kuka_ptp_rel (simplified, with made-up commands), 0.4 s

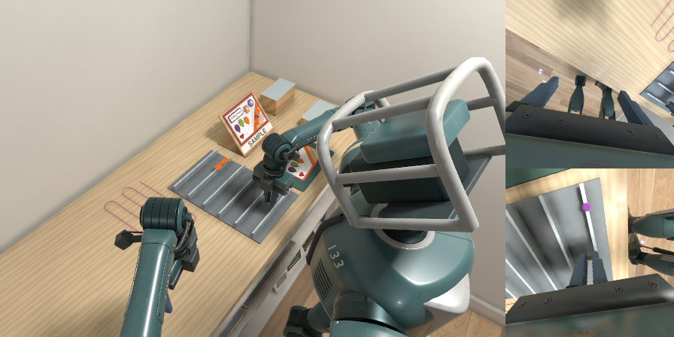R joints 30 76 -42 134 -105 88 -20, 308 -291 51, 1 5 -100, -95 31 1, 10. L joints 101 35 -83 109 -77 100 -104, 402 110 229, 0 0 -100, 0 -100 0, 110. Torso joints 421. Base. Camera 173 421 920, 18 -68 -71, -96 -29 2

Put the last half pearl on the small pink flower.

R: PTP_REL {A1 -5.85, A2 19.40, A3 -1.53, A4 -6.92, A5 9.88, A6 -17.62, A7 -17.97}
R: GRIP(7.6)
